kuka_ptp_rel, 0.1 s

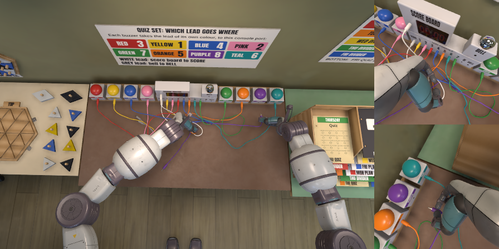R joints 94 46 -87 60 87 -56 108, 922 -395 68, 29 69 -66, 14 -72 -68, 0, tips 25 43 133, 28 68 136, 9 56 78. L joints 96 24 -88 73 69 -60 108, 876 -36 96, -7 -66 -75, -66 -53 53, 10, tips 24 -36 133, 26 -80 135, 9 -55 93. Torso joints 493. Base. Camera 627 -4 1236, 22 0 -98, 2 -100 1

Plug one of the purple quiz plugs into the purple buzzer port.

R: PTP_REL {A1 0.57, A2 -0.63, A3 -0.60, A4 -0.50, A5 -0.77, A6 -1.20, A7 1.06}
L: GRIP(10.9)
